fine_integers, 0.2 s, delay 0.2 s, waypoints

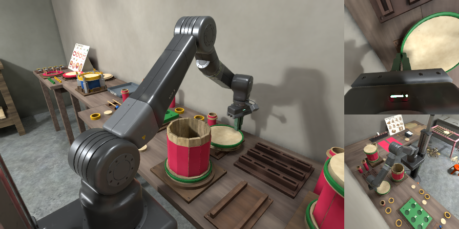R 728 47 911, 4 0 -100, -96 26 -4, 5. Base. Camera -60 -371 1401, 59 67 -44, 74 -67 -2
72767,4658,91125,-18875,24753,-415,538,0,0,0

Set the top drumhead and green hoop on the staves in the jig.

72775,4590,92365,-18757,24835,-367,18,13,-19,3
